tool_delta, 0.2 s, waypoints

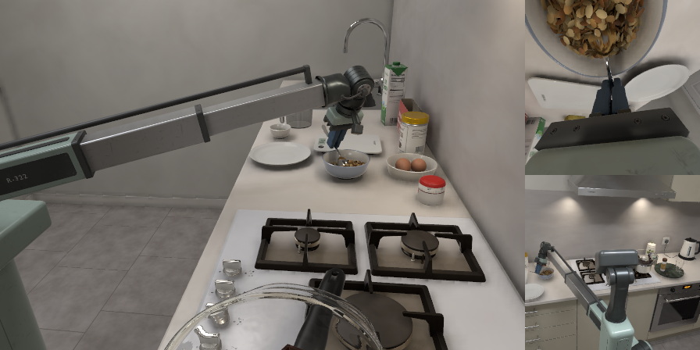R 195 431 1146, -20 90 39, -93 -4 -38, 8. Camera 502, -2 42 91, 100 4 0

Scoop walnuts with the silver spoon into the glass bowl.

R509500502501513500492
